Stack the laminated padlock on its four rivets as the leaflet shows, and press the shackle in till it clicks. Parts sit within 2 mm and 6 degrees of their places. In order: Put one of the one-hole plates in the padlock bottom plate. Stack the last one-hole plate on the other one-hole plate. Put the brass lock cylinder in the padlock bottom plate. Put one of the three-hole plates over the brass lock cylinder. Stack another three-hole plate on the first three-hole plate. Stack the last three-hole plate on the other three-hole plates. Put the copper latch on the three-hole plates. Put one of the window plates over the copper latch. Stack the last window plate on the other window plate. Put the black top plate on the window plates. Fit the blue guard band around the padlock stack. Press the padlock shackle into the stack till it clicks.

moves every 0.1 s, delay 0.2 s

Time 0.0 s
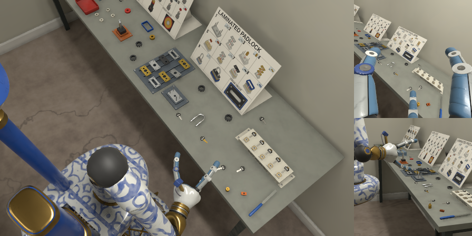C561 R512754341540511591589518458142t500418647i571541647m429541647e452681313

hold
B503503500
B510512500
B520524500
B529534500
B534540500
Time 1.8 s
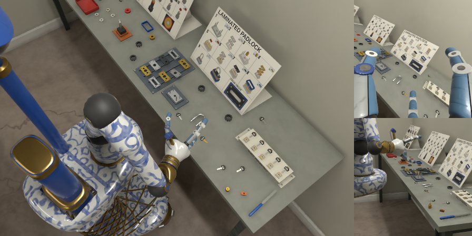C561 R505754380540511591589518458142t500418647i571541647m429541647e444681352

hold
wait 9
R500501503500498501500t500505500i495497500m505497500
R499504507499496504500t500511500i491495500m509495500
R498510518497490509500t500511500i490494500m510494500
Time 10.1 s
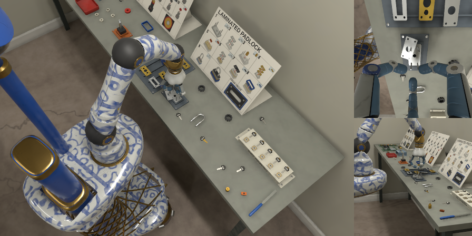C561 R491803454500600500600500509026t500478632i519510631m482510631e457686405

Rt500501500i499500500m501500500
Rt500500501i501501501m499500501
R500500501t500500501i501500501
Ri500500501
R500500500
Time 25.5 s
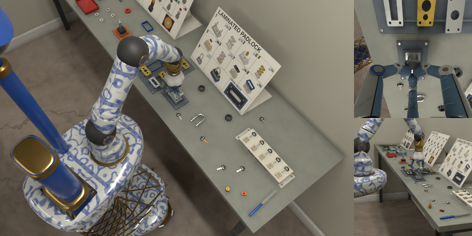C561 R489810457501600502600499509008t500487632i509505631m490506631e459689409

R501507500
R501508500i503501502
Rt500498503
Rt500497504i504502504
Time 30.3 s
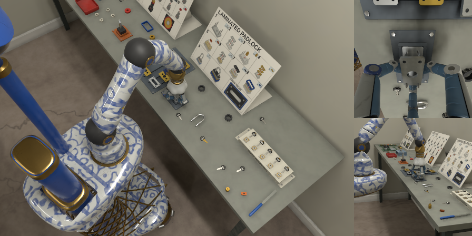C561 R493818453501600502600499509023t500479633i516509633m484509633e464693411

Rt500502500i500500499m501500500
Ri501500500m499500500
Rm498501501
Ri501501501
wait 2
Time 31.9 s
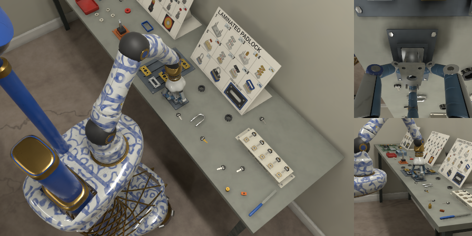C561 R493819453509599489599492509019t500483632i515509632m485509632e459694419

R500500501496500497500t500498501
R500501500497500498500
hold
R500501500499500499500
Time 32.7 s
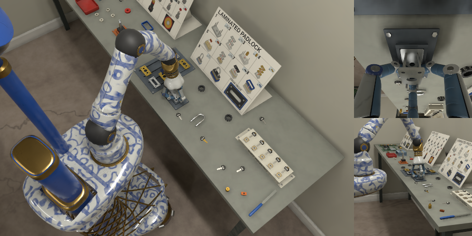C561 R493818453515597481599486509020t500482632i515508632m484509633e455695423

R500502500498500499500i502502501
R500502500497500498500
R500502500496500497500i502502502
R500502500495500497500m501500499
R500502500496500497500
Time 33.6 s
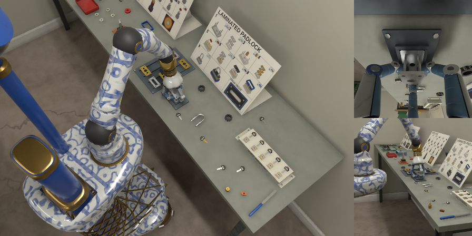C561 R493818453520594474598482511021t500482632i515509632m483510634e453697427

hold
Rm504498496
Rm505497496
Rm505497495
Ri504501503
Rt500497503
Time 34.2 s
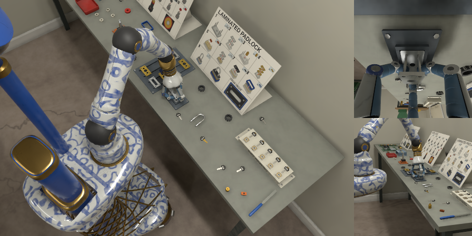C561 R493818453521594473598482511021t500483632i515509632m483510634e452697428

Rm502499499
R501502500498500499500m501499499
R501502500496500497500m501499500
R500502501495500496500t500497503i504502503
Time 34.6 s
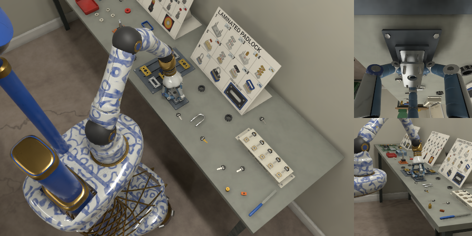C561 R493818453521594472598481511019t500483632i515509632m485509631e452697428

R500502501495500496500
R500502501495500496500
R500502501494500496500
R500502500495500497500
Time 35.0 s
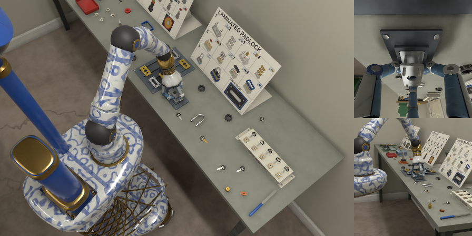C561 R493818453525591467597478512020t500482633i515509632m484509634e450698430

R500502500497500498500
Rm504497495
Rt500496503
Rm505497495
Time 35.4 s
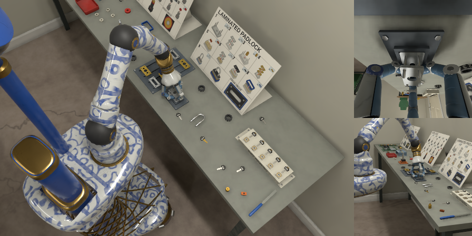C561 R493818453528589463596476513021t500483633i515509632m483510635e449700433

Rm505497495
Rm505497494
Ri505502504m506497494
Rm506496494
Rm506496494
Rm506496493
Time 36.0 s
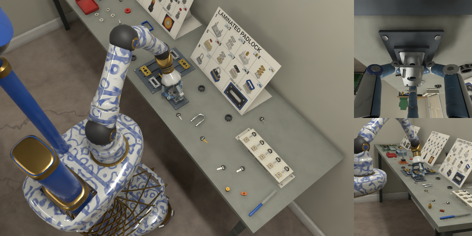C561 R493818453528589463596476513021t500482632i515509632m483510634e449700433

R501503500501500501500
R501502499504500503500t500495503m506496493
R501502499507500505500m506496493
R500502499509500507500
R500502498511500508500t500496503
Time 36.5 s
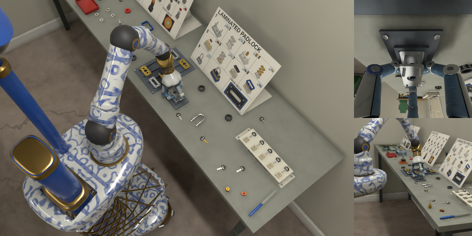C561 R493818453525591466597478512020t500482633i515509632m484509632e450699431

R500501499512500509500i505503503
R500501499513500509500t500497502m502499498
R501500498513500509500t500498501m501500500
R501500498511500508500t500499501i503501502m500500502
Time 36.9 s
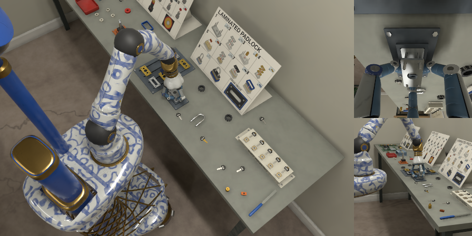C561 R493818453515597481599487510020t500480634i516510634m488507628e455695423

R501500499510500507500t500502499i501500501m497502504
R500500500507500505500t500503498i500499500m496502504
R500500500504500503500t500503498i499499499
R500500500502500502500i497498498
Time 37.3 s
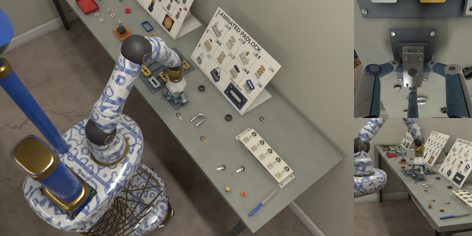C561 R493818453504600498600497508022t500479635i519511635m488507630e462692413

Ri497499498
hold
hold
hold
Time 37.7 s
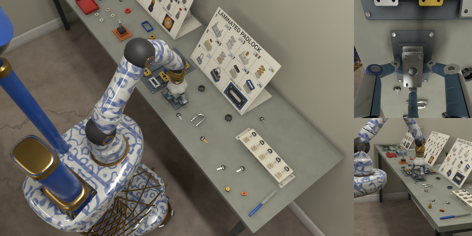C561 R493818453501600502600499509021t500482633i517509634m485509632e464692411

Rt500494500i504502500m495503501
Rt500489500i509505499m490506500
Rt500488500i510506499m489506500
hold
Rt500497500
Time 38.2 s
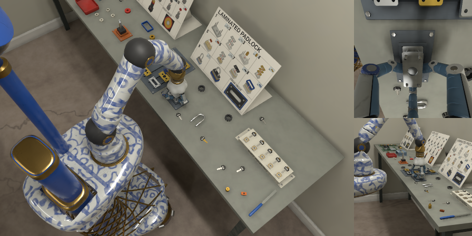C561 R493818453500600502600499508035t500474633i522512633m479512632e464692411

hold
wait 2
R500497500
R500493500
R499488500
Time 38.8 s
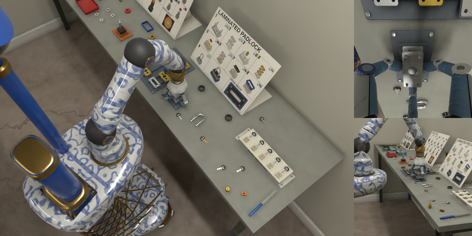C561 R493818453500600502600499508046t500469633i527516632m473515633e464692411

R499484500
R499485501
R499488501
hold
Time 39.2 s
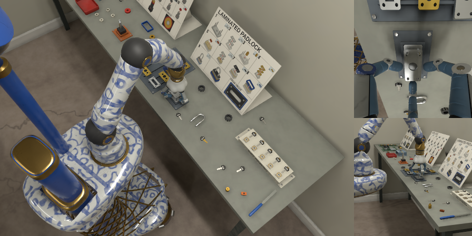C561 R493812453501600502600499508046t500469633i527516632m473515633e461689408

R500498500
hold
Rt500504500i496497500m505498500
Rt500510500i491494500m510495500
Rt500510500i490494500m510494500
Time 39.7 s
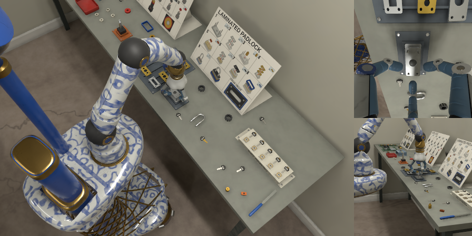C561 R492810453501600502600499508046t500469633i527516632m473515633e460689408

Rt500511500i490495500m510494500
Rt500504497i494497496m506497496
Rt500498500i499499500m501499500
Rt500501501i498499501m501499501
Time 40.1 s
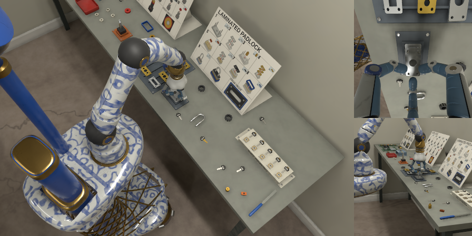C561 R492810453500600502600499509024t500480633i517510633m483510633e460689408

Rt500502501
Rt500501499i499499499m502499499
Rt500508495i489494492m512493492
Rt500502500i500500501m501500500
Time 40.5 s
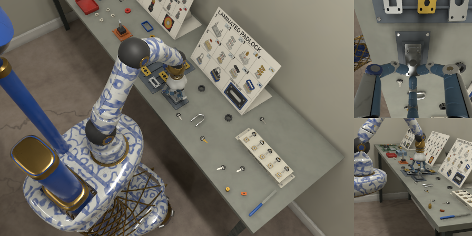C561 R492810453500600502600499509018t500482633i514508633m486508633e460689408

R500501500t500503499i496498499m503498498
R500502500t500498503i505503504m494503504
R500503500
R500504500
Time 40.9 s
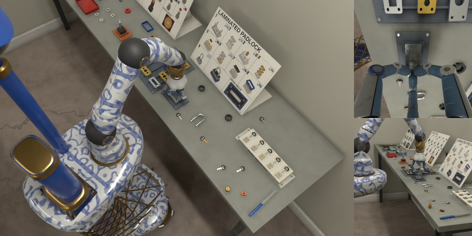C561 R492810453500600502600499509008t500486631i510506631m491505630e460689408

R500504500t500499500
R500504500
R500504500
R500503500
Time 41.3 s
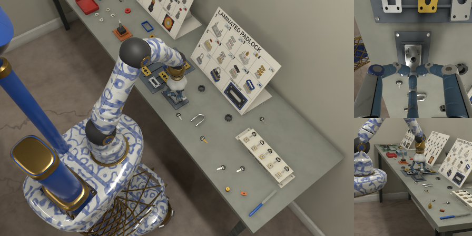C561 R492812453500600502600499509015t500485633i513508633m487507633e461690409

hold
R500501499
hold
hold
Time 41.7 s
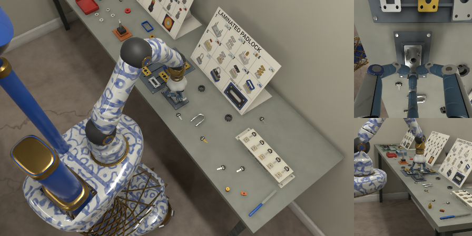C561 R492813453500600502600499509015t500484632i513508633m486507633e462690409

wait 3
R500502500
R501504500
R501508500
R501510500500499499500
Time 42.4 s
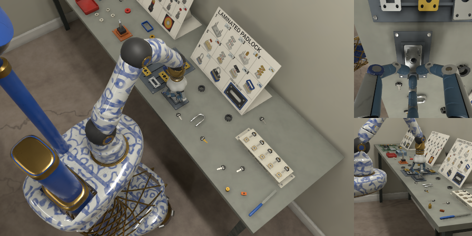C561 R493814453500600502600499508015t500484632i513508633m486507633e462690409

R501509500
R500506500
R499503500
hold
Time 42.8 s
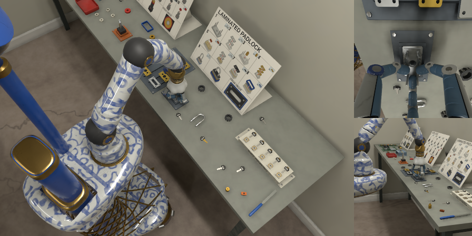C561 R493818453501600501600499509015t500484632i513508633m486507633e463692411

hold
R498501500
Rt500500501
Rm500501501
hold
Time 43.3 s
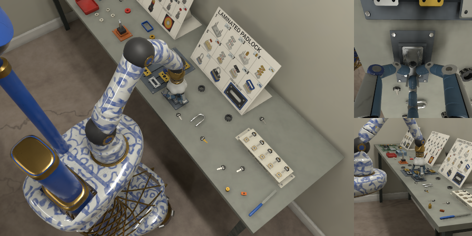C561 R493818453501600502600498509015t500485632i513508632m487508632e463692412

hold
R500497501i501499501
R500490501t500499501
R500478500
R500471501t500497500i502501500m498501500
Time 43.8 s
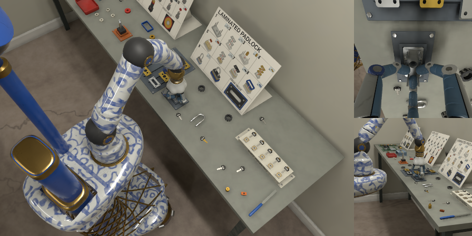C561 R493817453501600502600499509015t500485633i514508633m487508633e463692411

R500475507499500499500t500492499i506504499m493503499
R500485517498500499500t500487500i511507499m489506499
R500494533496499498500t500488500i511507500m489506500
R499499546493498496500e502518532
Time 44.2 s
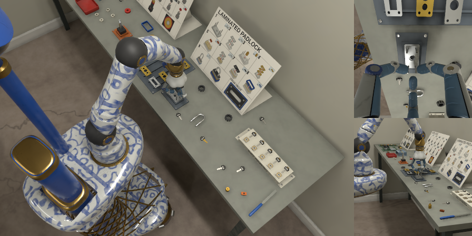C561 R492807455502600501600498509025t500479633i517509633m483510633e458688408

R498502554492498495500
R498504555493499494500
R498510548494499495500
R498516537495499496500
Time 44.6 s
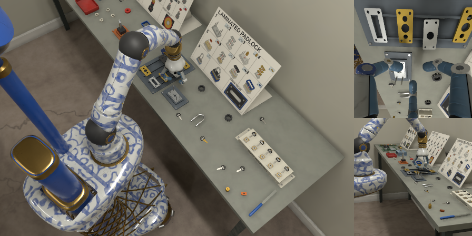C561 R492806475507599491599494512045t500469633i527515633m474515633e459695420

R500516522498499497500
R500511509
R500506501
hold
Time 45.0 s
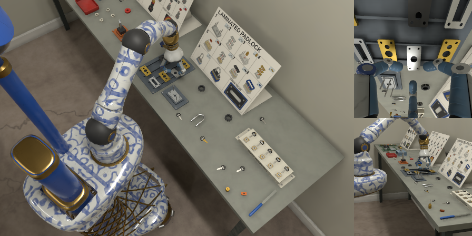C561 R491812489512598485599490513046t500469633i527515633m474515633e458707435

R500500500
R500499500500500500500
hold
hold
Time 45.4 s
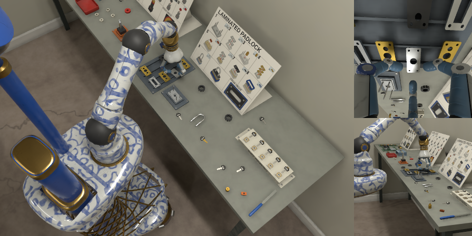C561 R491813489512598486599490513046t500469633i527515633m474515633e458708435

R501503499
R502506499
R502511498
R502513498
R502510498
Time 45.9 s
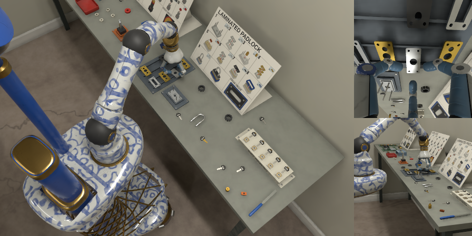C561 R491814488512598486599490513046t500469633i527515633m474515633e458708436

R501505499
hold
hold
Rt500504500i495497500m505497500
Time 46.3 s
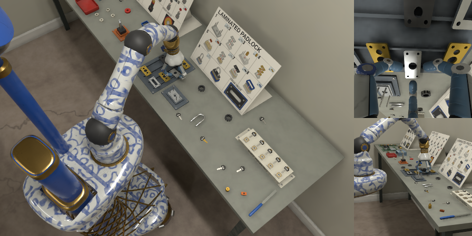C561 R492818488512598486599490513046t500469633i527515633m474515633e459710437

Rt500509500
Rt500507500i495497500m505497500
Rt500505500i495497500m505497500
Rt500500499i497498498m502499499
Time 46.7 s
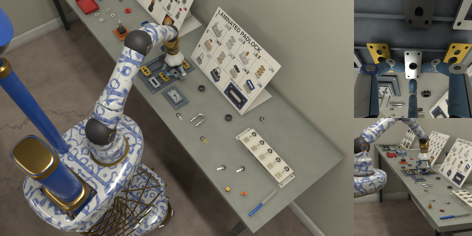C561 R492818488512598486599490513036t500475633i523513633m477513633e459710437

Rt500501498i495497497m503498498
Rm502499498
hold
Ri497497498
hold
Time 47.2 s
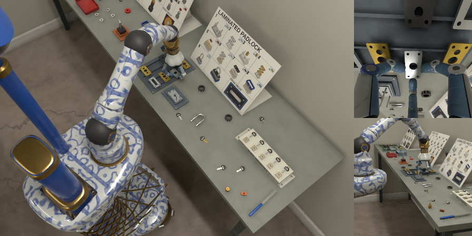C561 R492818488512598486599490513034t500474632i522514633m480511632e459710437

hold
R500496500
R500489498
R500477489502500501500
R500468478503501502500
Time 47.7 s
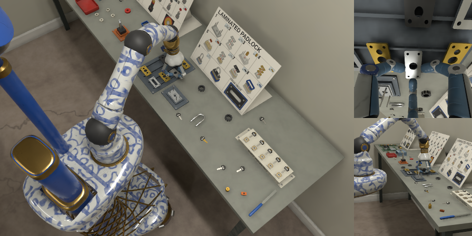C561 R492818488512598485599490513034t500474632i522513633m480511632e459710437

R501467462504501504500i497496498m501500500
R500474451506501506500
R500484445507502506500
R500493446506502506500
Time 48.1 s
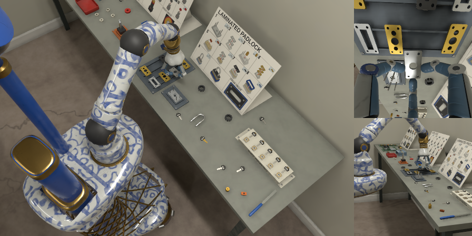C561 R492806479509599490599492512034t500474632i522513633m481511632e458698426

R500498458504501505500
R500500471503501504500
R500502485
R500503495t500503499i497496497m499499500
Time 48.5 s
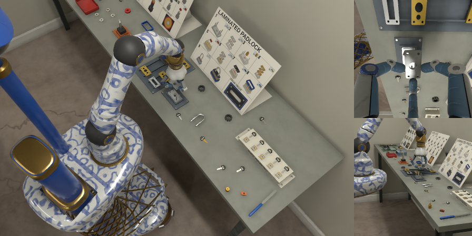C561 R492803457502600499599498510034t500474632i522513633m481511632e457687408

R500504499
R500504500m501499499
hold
hold
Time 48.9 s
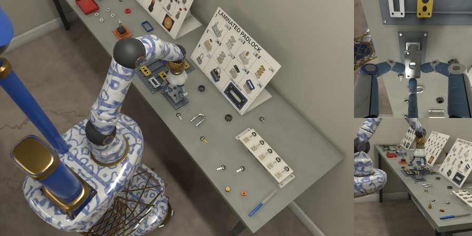C561 R492804454500600500600500510034t500474633i522513632m480511632e457687406

hold
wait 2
R500502499500500501500
R500505499500501502500
R500508499
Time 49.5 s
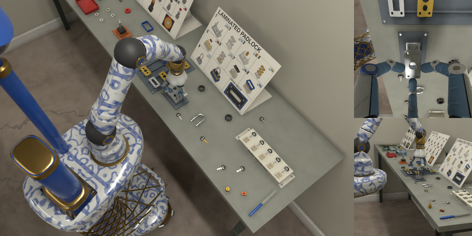C561 R492804454500600500600500510034t500474633i522513632m481511632e457687406

R500510500500501501500
R500507500i498496498m500500499
R500503500
hold
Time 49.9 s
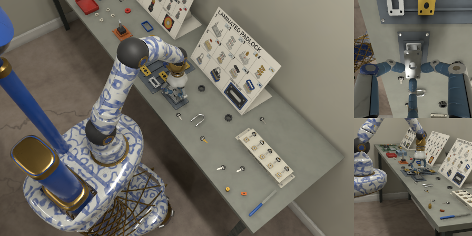C561 R492808453498600500600502508034t500474633i522513632m481511632e460689408

hold
hold
hold
hold
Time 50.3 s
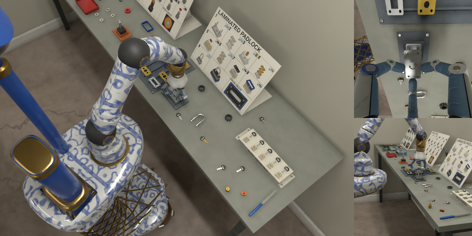C561 R492809453498600500600502508034t500474633i523513632m481511631e460689408

R500500500501500501500
R500500500501501501500
R500502499501501501500
R500503499502501501500
R500504500
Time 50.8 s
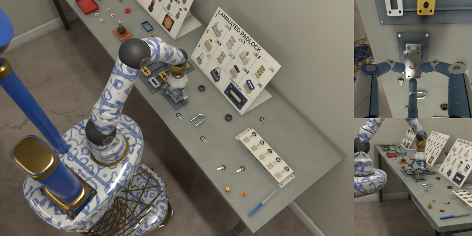C561 R492809453497600501600503507034t500474633i523513632m481511631e460689408

R500505500
R500504500
R500503499
hold
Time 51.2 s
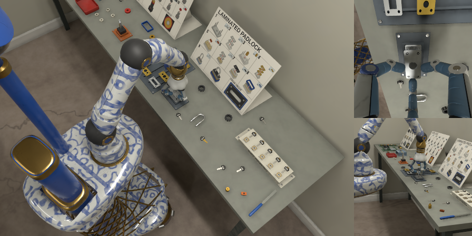C561 R492811453496600502600504507034t500474633i523513632m480511631e462690408

R500500500
Ri498497499
Rt500502498
hold
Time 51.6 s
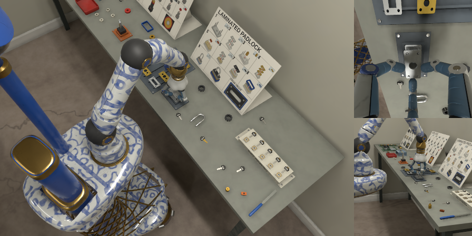C561 R492811453496600502600504507034t500474633i523513632m480511631e462690408

Rm500500501
R500500500
R500503500
R499506500
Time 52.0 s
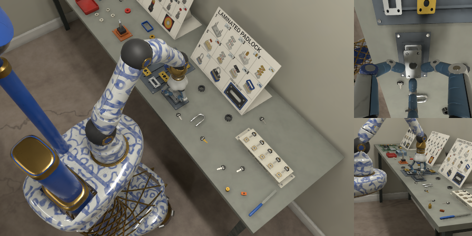C561 R492811453496600502600504507034t500474632i523513633m480511631e462690408

R499511500
R499514500
R499512500
R499507500
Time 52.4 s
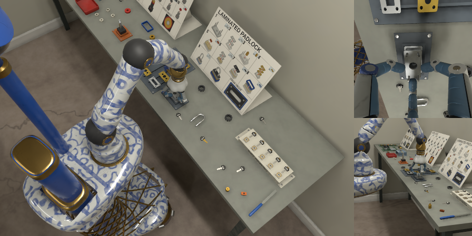C561 R492815453496600502600504506034t500474632i523513633m480511632e463691409

hold
R499501500
hold
Rm501500500
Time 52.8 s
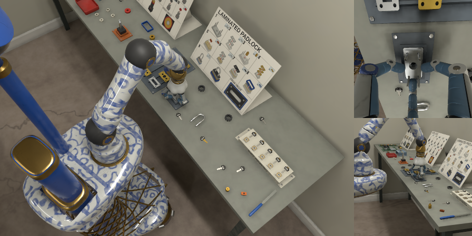C561 R492818453496600502600504506034t500474632i523513633m480511631e465693411

Ri497496498m501500499
Rt500503499
Rt500502500i498497499
Rt500501500i499499500m501500500
Rt500499500i501500500m500500501
Rt500498500m499500501
Rt500497500i502501500m498501500
Rt500497500i503501500m497501500
Rt500497500i503502500m496502500
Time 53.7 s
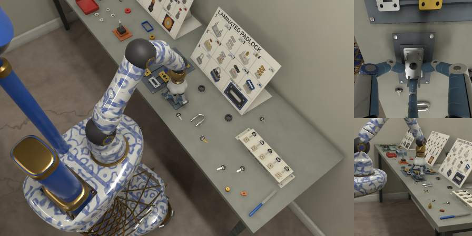C561 R492818453496600502600504507035t500474632i523514633m480511631e465693411

Ri502501500m496502501
Rm497502501
hold
hold
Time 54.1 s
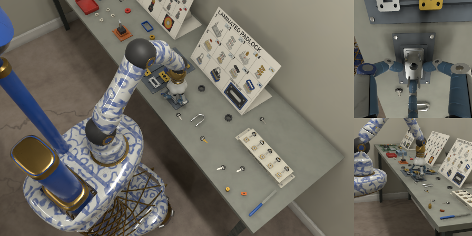C561 R492818453496600502600504507042t500470632i526515633m476513631e465693411

R500495500
R500488500
R501478500
R501472499t500501501i497499500m502499501e490488486
